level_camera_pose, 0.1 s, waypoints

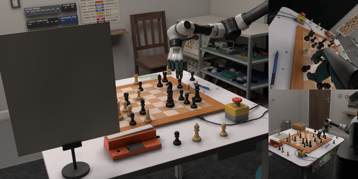R 193 504 1615, 0 100 0, -14 0 -99, 44, tips 15 17 124, 24 76 126, 6 76 125, -10 41 66, -21 39 59. Base. Camera 591, -2 33 94, 100 7 0
R548626654500600500486500401044t500500500i500500500m500500500r500500500l500500500 B500500500

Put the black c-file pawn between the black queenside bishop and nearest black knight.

R548626654501600500486501401045t500499500r500500499l499500499
